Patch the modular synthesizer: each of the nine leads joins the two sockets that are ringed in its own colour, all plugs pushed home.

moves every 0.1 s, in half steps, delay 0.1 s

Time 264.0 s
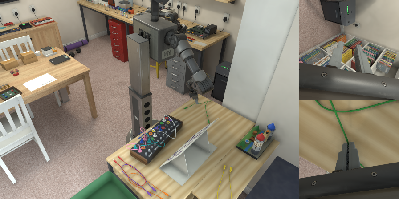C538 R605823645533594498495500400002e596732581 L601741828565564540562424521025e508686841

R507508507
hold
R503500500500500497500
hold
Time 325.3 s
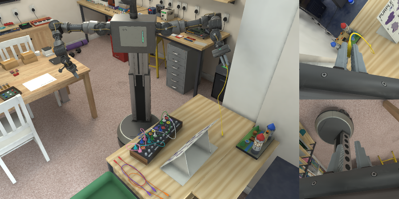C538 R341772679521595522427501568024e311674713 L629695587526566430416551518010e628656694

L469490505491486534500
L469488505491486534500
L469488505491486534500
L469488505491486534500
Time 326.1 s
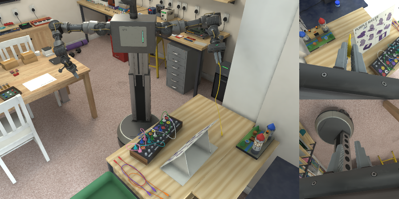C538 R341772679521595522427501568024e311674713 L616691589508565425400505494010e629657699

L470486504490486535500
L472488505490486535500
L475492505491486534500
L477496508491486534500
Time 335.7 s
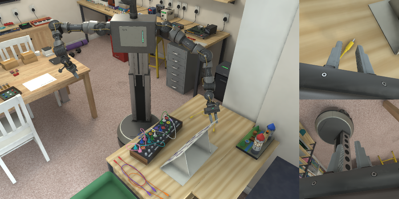C538 R341772679521595522427501568024e311674713 L626815571516571431402500478030e609712651

hold
hold
L500508494500504500500
L502518487500510500500
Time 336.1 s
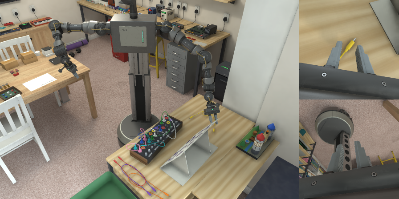C538 R341772679522595522427501568024e311674713 L626816570515571431402500479030e608713651

L499528482500514500500
L500532480500516500500
L499530484500512500500
L499526493499506499500
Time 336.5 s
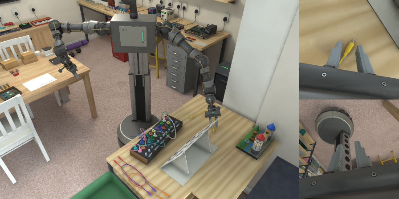C538 R341772679521595522427501568024e311674713 L626823567508571430401500489030e600723649

L500522497
L500518500500500500470
L499510499
hold
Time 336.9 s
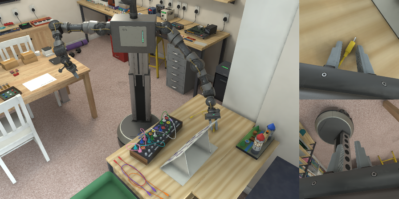C538 R341772679521595522427501568024e311674713 L625826566507571430401500490026e595730649

hold
L501500501
hold
hold
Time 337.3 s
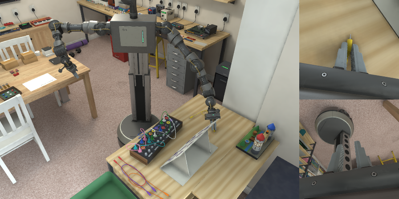C538 R341772679522595522427501568024e311674713 L625826566507571430401500489010e595730649

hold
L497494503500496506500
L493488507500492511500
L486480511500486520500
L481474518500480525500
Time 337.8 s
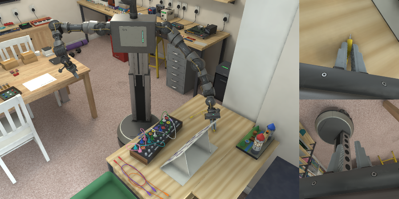C538 R341772679522595522427501568024e311674713 L624825567506571430401495485010e600725650

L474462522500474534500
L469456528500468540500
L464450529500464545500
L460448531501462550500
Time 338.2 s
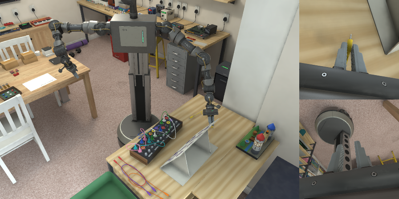C538 R341772679522595522427501568024e311674713 L619817572503572430411471466011e611713655

L456448529501460552500
L452454528500458551500
L449460525500458551500
L448464524498458549500e518474519
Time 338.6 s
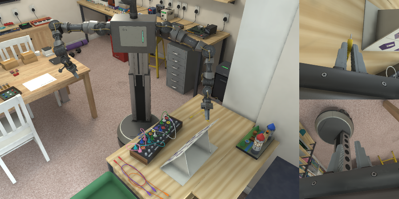C538 R341772679521595522427501568024e311674713 L609807578498572430441443443010e619705663

L446468519500456548500e514480517
L443474517501454547500e508490511
L439480515503454545500e504498510
L433482512503452545500
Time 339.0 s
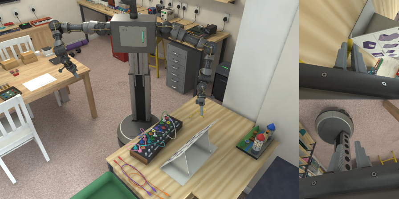C538 R341772679521595522427501568024e311674713 L598801582496570429485430431010e621702666

L431486512503452545500
L431486509501454544500
L432488511501454544500
L432488511503452545500
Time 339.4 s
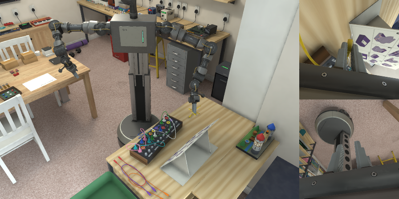C538 R341772679521595522427501568024e311674713 L583797585498570429531433433010e620704666

L433490509503452545500
L436492509503454545500
L442494507503456542500e486518483
L446498505501460538500
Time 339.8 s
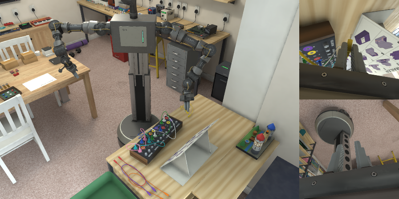C538 R341772679521595522427501568024e311674713 L570795587499571430571451450010e617708663

L448500504500462534500
L445502504498464530500
L446504502497464528500
L450506501498464527500
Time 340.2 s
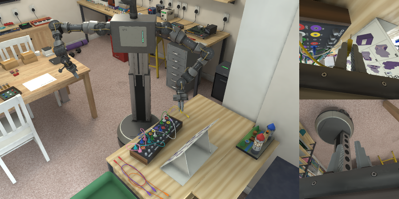C538 R341772679521595522427501568024e311674713 L558795588501571429592471473010e613715660

L452510500498464527500
L453512498498464527500
L458512497497466525500e466538486
L462510493498468524500e466534486
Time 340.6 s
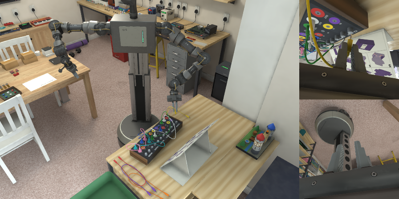C538 R341772679521595522427501568024e311674713 L548797587506570429599490498010e606724657

L465512487498476518500e468532484
L465514481500486511500
L468514470
L472514463
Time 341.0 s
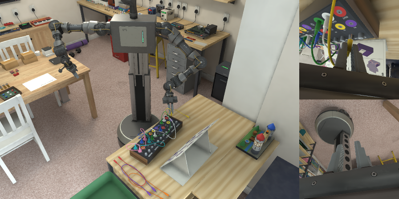C538 R341772679521595522427501568024e311674713 L540801583509571430599501513010e599731654

L478512466
L485508476
L492504489
hold
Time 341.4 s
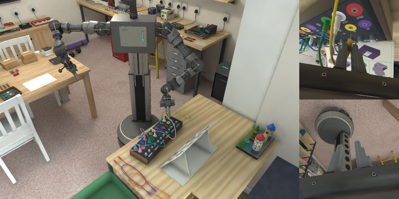C538 R341772679521595522427501568024e311674713 L537803578509571430599501513010e594733651

hold
L500500500496500501500
L500500500492500500500
L500498500490500499500
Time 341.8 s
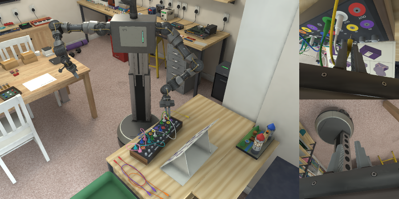C538 R341772679521595522427501568024e311674713 L536803578508570429599502513010e594733651

L500498500489500500500
L501498499489500500500
L501500499492500500500
L499508499
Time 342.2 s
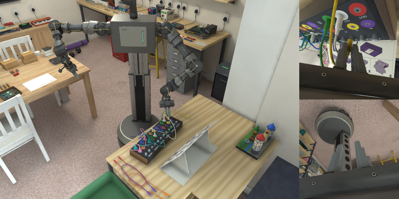C538 R341772679522595522427501568024e311674713 L537802578509564424599502513010e593733649

L499518501e489504494
L500518500
L500514500
L500512500
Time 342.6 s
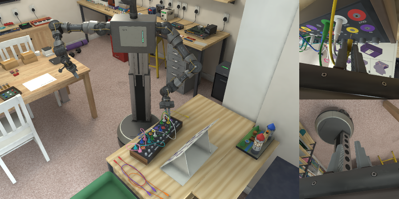C538 R341772679521595522427501568024e311674713 L536806577509563423599502513010e591734649

L501510501
L500508500
L500508500
L500506500
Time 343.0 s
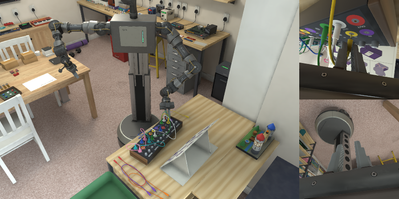C538 R341772679522595522427501568024e311674713 L536807577509563423599502513010e590735649

hold
hold
L500510500
L500516500
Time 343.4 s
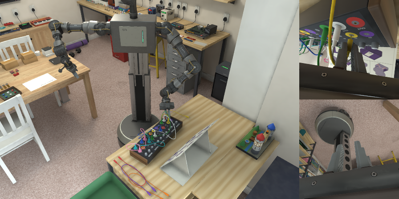C538 R341772679522595522427501568024e311674713 L536808577509563423599502513010e590735649

L500520503
L499522501
L500524500
L501526501
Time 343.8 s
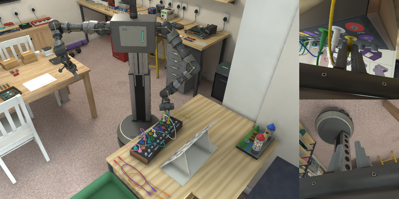C538 R341772680522595522427501568024e311674713 L536810577509562422599502513010e589737649

hold
hold
L500510503
L500502503
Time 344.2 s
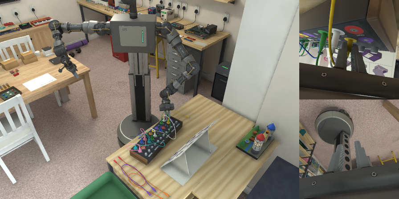C538 R341772680522595522427501568024e311674713 L536810577509562422599503513010e589737649

L500500503
hold
hold
hold
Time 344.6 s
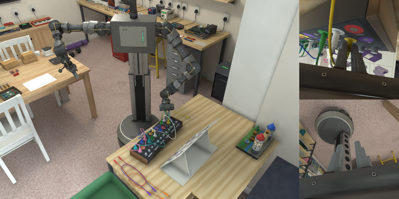C538 R341772679522595522427501568024e311674713 L536810577509563423599502513010e589737650

L500500503500500500515
hold
hold
hold
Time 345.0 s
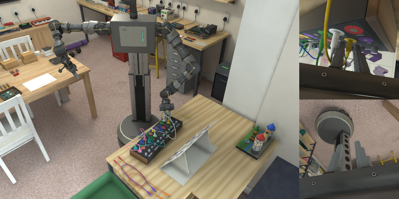C538 R341772679521595522427501568024e311674713 L537811578509563423599502513025e589737650

hold
hold
hold
R503496486497498500500 L497490511
R510490468493496499500 L496478527
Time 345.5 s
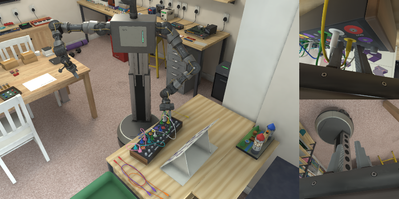C538 R342771677521595521426502568024e311674713 L536809579509563423599502513025e590736650

R516488442484492498500 L495462544e513486496
R523490418473486498500 L491450557499502499500e510484490
R532494393459480498500 L476436555499510496500e500486483
R539494374451478498500 L460430545499522490500e492488477
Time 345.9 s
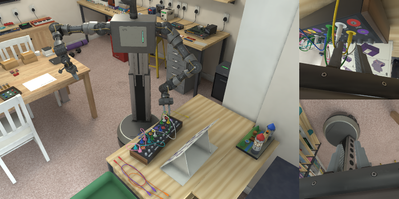C538 R346770662521598506421514559024e311680710 L533800589507563422600501510025e592733648

R542492363443478500500 L441438511496540484500e495476469
R545492357441480502500 L424452480494554477500e503460463
R543490356438484505500 L422460467495560472500e512446460
R541488356438490508500 L432462474496560470500e514438463
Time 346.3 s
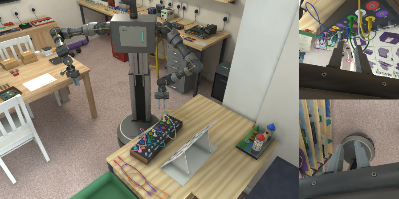C538 R355768633522593469413533537024e312689707 L519789588489561421596486476025e592726641

R535486356435496511500 L445462481497562469500e517432466
R529484359435502514500 L458462488496560467500e517428466
R518482367436510515500 L473464493497558463500
R505480374438518517500 L486466497499556462500
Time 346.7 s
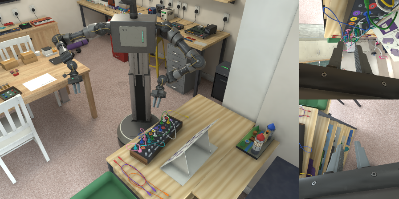C538 R362764600512568428410538520024e316704703 L510780585471565429567462437025e595712634

R484480392443532519500 L503466500500554460500
R464482415450544518500 L518466504502554456500
R445484450463554514500 L535466507502552453500
R431486484479562507500 L552466510503548452500e509408483
